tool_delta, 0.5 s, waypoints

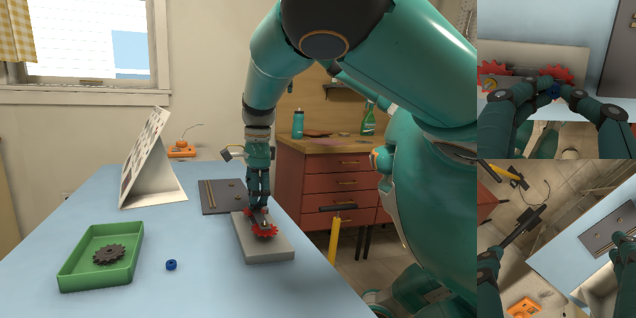R 167 -23 905, 0 100 0, -42 0 -91, 126, tips 0 -75 146, 12 74 147, -12 74 147. L 44 245 533, 0 100 1, -22 -1 98, 6, tips 0 12 144, 12 -12 146, -12 -12 145. Base. Camera 318, 1 26 97, 100 -3 0

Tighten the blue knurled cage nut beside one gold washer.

R500500500 L498498499500500621494t500467477i500527485m500526486 B500500500
